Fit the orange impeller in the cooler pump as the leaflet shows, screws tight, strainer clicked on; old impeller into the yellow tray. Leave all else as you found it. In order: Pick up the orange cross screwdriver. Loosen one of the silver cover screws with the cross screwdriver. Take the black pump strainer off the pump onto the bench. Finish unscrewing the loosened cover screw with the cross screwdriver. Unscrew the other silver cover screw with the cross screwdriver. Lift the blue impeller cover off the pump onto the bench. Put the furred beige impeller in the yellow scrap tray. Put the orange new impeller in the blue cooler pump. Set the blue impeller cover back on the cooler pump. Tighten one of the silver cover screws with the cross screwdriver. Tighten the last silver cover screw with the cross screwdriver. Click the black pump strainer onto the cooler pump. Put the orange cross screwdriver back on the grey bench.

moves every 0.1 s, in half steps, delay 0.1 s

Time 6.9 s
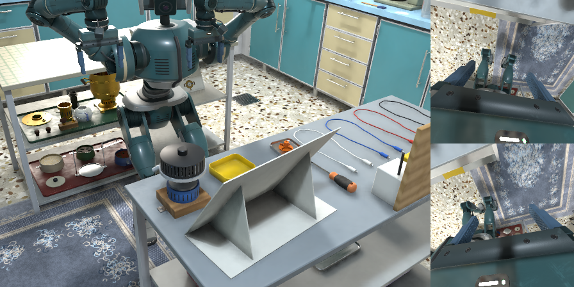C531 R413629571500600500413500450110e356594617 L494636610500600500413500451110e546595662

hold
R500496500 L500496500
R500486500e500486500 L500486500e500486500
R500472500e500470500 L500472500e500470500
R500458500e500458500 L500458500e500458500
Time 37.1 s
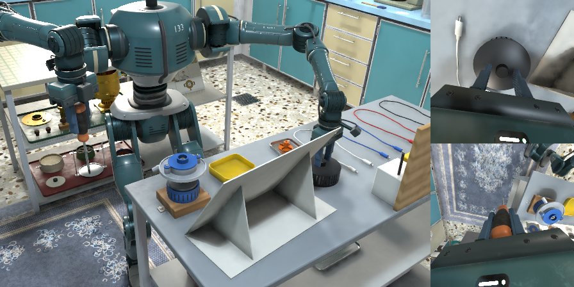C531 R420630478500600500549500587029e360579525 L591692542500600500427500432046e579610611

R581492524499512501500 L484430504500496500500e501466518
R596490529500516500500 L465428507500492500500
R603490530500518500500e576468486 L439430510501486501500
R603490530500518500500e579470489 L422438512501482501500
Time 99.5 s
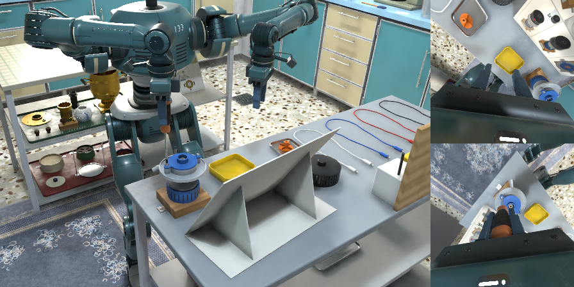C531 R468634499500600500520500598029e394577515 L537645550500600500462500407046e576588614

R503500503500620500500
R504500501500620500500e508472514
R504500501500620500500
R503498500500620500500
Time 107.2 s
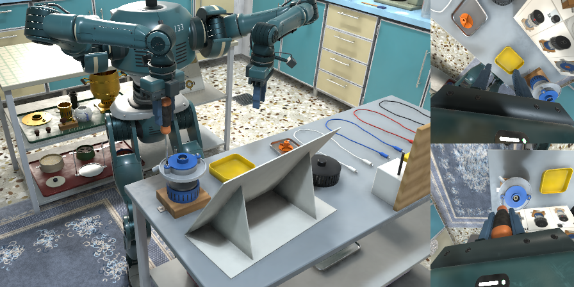C531 R468635499500600499550501586029e394578514 L537645550500600500462500407046e576589614

R499506499503378500500
R499506499503378500500
R499506499503378500500e499514493
R499506499503378500500
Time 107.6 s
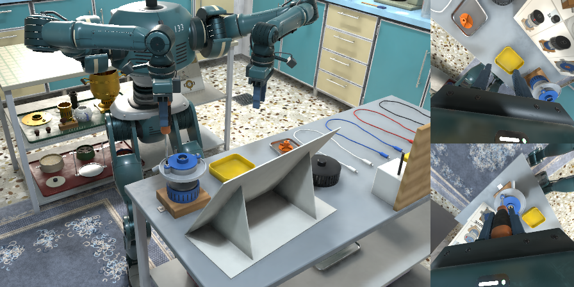C531 R468635498500600499477501597029e394582513 L537645550500600500462500407046e576589614

R500506500503378500500e500514494
R501506499504378501500
R501506499503378503500
R500506500503378503500
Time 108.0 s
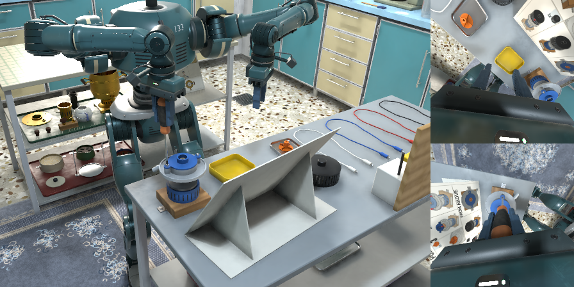C531 R469635498500600499406501535029e394585511 L537645550500600500462500407046e576589614

R500506500501378501500e503516494
R500506500503386503500
R500506500503426503500
hold
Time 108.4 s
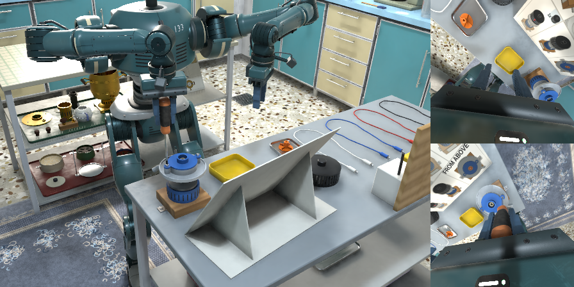C531 R469635497501600499406500466029e395587511 L537645550500600500462500407046e576589614

R497506500501494501500
hold
hold
R499498501
R497490503501506501500
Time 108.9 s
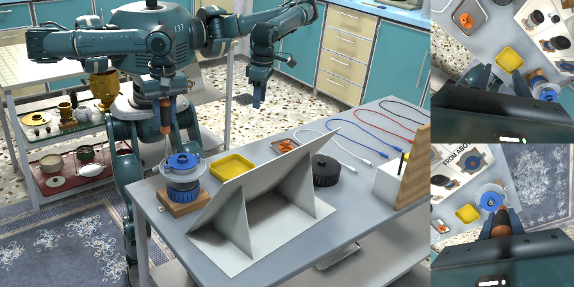C531 R469635497501600499408501461029e395588510 L537645550500600500462500407046e576589614

R496490501501546501500
R496494501501592501500
R497498500500614500500e499480507
R497500500500618500500
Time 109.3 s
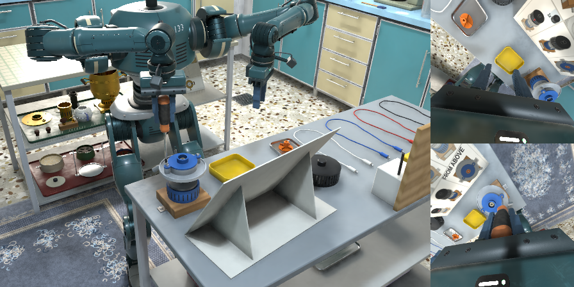C531 R469634498500600500400500493029e395587511 L537645550500600500462500407046e576589614

R497498503500620500500
R497500503500620500500e497480508
R499498504500620500500
R500498503500620500500
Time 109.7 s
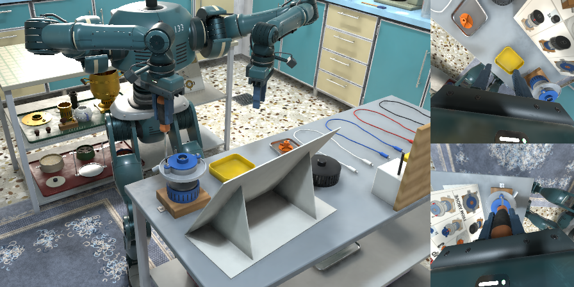C531 R468634498500600500430500572029e394582512 L537645550500600500462500407046e576589614

R500500503500620500500
R500500503500620500500e501476510
R501500504500620500500
R503498503500618500500
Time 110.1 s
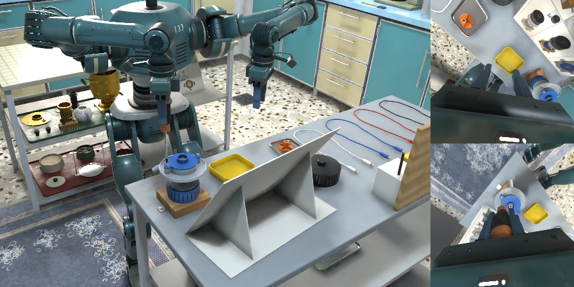C531 R468634499500600500521500598029e394577515 L537645550500600500462500407046e576588614

R503500503500618500500e508474514
R504498501500620500500
R504498501500620500500
R503500500500620500500
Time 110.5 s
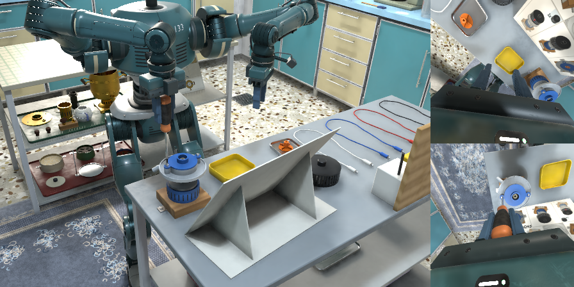C531 R469634499500600500588500548029e396572518 L537645550500600500462500407046e576589614

R503500500500620500500
R504500499501620501500e514470520
R503498497501618501500
R503498497499618501500
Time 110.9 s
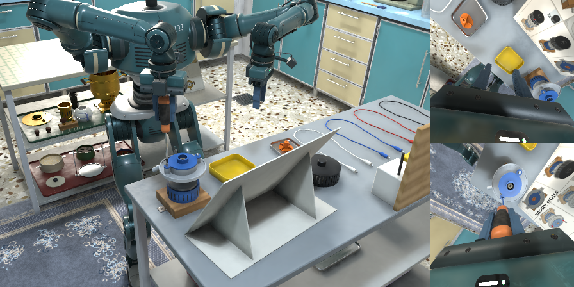C531 R469634499500600500596500474029e397568520 L537645550500600500462500407046e576588614

R500500497499620501500e510484513
R500500497500612500500
R501508499501572499500
R501514499500520500500
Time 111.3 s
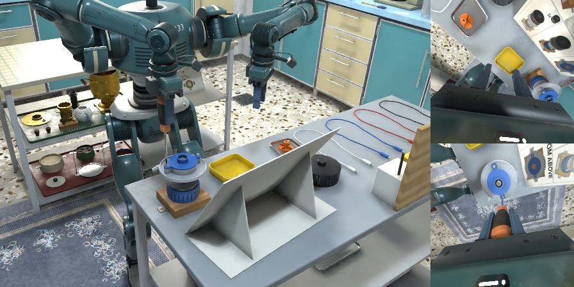C531 R470634499500600500544500410029e400563523 L537645550500600500462500407046e576588614

R499512501500456500500
R497506503500408500500
R497506503500384500500
R497506503501378501500
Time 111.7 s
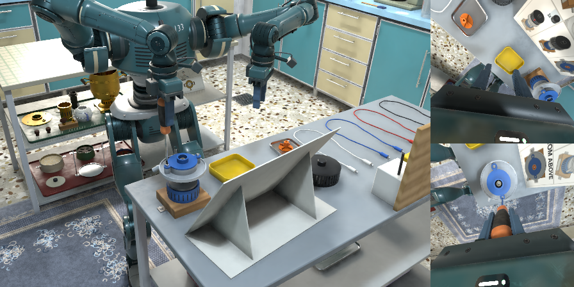C531 R470635499500600499561499421029e399565522 L537645550500600500462500407046e576588614

R497506503501378501500
R496506501501378499500
R496506501501378499500
R496506501503378500500
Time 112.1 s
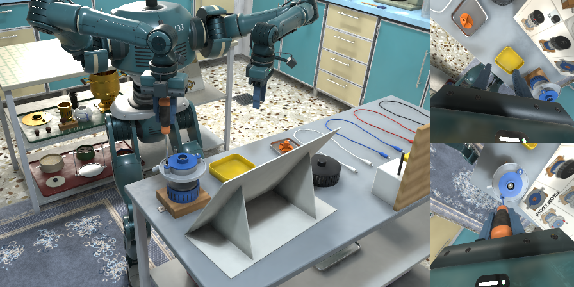C531 R469635499500600499600500506029e396573517 L537645550500600500462500407046e576588614

R497506500501378501500e493524487
R496506499503378500500
R496506499503378500500
R496506499503378500500
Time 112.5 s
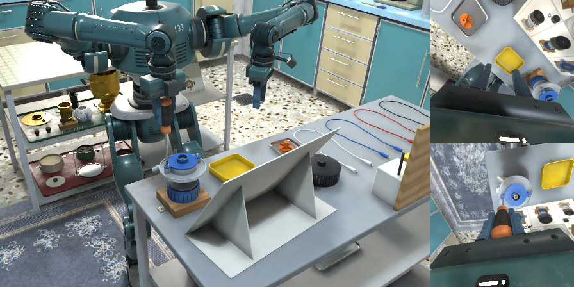C531 R468635499500600499559501580029e394578514 L537645550500600500462500407046e576589614

R499506499503378500500e496522490
R499506499503378500500
R499506499503378500500e499516493
R499506499503378500500
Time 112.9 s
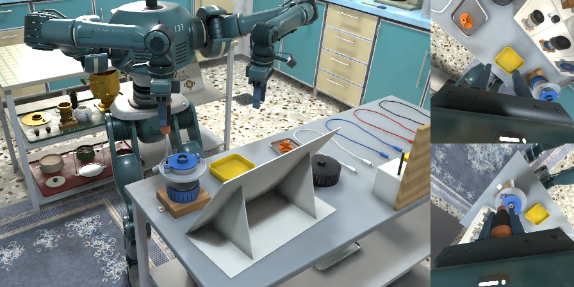C531 R468635498500600499488501599029e394581513 L537645550500600500462500407046e576588614

R499506499503378500500e501516493
R501506499503378503500
R501506499503378503500
R500506500503378503500
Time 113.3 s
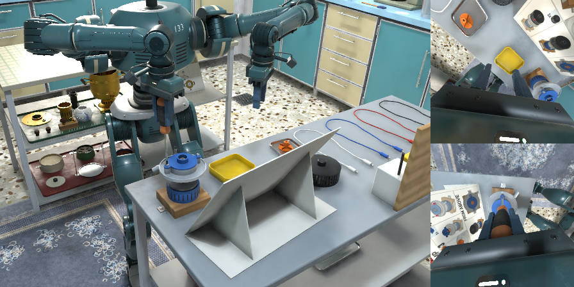C531 R468635498501600499416501555029e394584512 L537645550500600500462500407046e576588614

R500506500503378500500e503516494
R500506500501386501500
R500506500503426503500
R499506501503470503500
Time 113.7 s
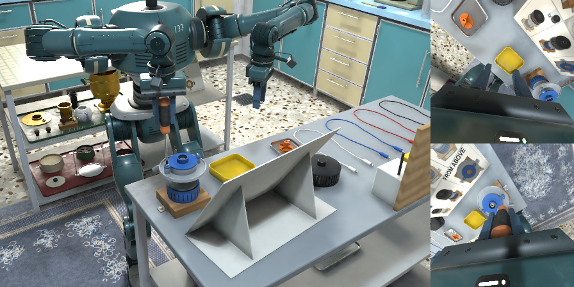C531 R469635497501600499404501473029e394587511 L537645550500600500462500407046e576589614

hold
hold
hold
R497498500
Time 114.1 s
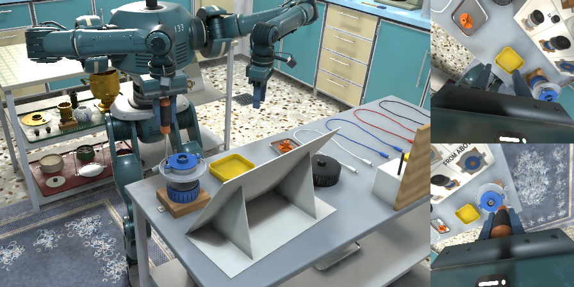C531 R469635497501600499408501461029e395588510 L537645550500600500462500407046e576589614

R497490500503506503500
R496488501501546501500
R496492501501592501500
R496498501500614500500e496480507
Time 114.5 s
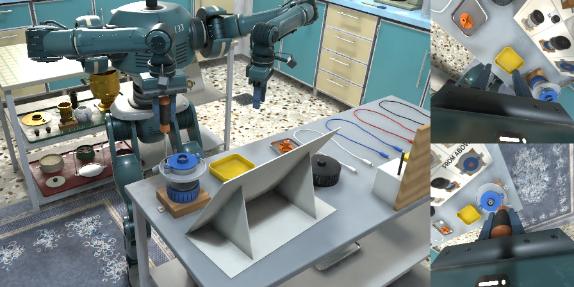C531 R469634498500600500404500474029e395587511 L537645550500600500462500407046e576589614

R496500501500618500500
R497500503500620500500
R499500504500620500500
R500500503500620500500e500478508
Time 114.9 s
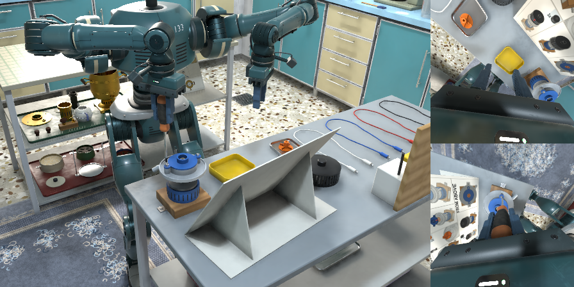C531 R468634498500600500416500555029e394583512 L537645550500600500462500407046e576589614

R500498503500620500500
R500498503500620500500
R500500503500620500500
R501500504500620500500e504474513
